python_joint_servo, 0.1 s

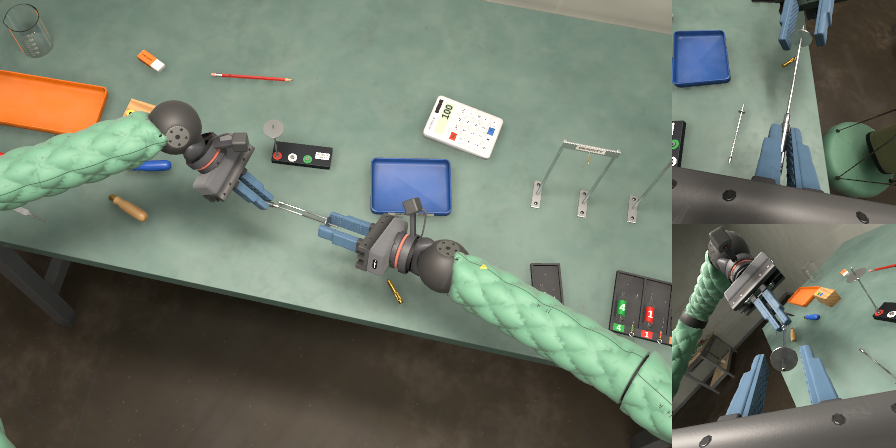R joints -43 116 43 130 34 15 -84, 648 -143 194, 34 93 -15, 79 -37 -50, 34. L joints 111 39 -100 105 142 -60 124, 693 -19 183, -24 -67 -71, -94 34 0, 7. Torso joints 474. Camera 105 -196 1497, 39 3 -92, 8 -100 0
right.servo_j([-0.750, 2.025, 0.750, 2.265, 0.589, 0.257, -1.468])
right.gripper.move(0.034)
left.servo_j([1.943, 0.684, -1.741, 1.831, 2.486, -1.045, 2.168])
left.gripper.move(0.007)
torso.move(0.474)

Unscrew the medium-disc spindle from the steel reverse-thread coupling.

right.servo_j([-0.838, 1.990, 0.856, 2.266, 0.389, 0.229, -1.765])
left.gripper.move(0.000)
